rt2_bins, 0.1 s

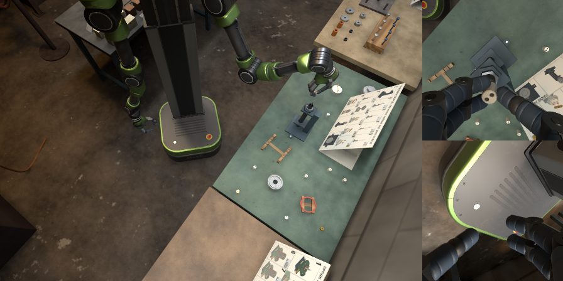R 100 -253 465, -4 54 -84, -72 57 40, 29, tips 0 -24 145, 12 23 147, -12 23 146. L 370 624 1053, 0 0 -100, 5 100 0, 6, tips 0 12 145, 12 -11 147, -12 -11 147. Base. Camera 959 50 2042, -40 5 -92, 16 99 -2

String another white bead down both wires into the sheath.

0 128 128 128 128 128 128 197 128 128 128 128 128 128 128 128 128 132 127 126 128 128 125 255 128 128 128 128 128 128 128 128 128 128 128 128
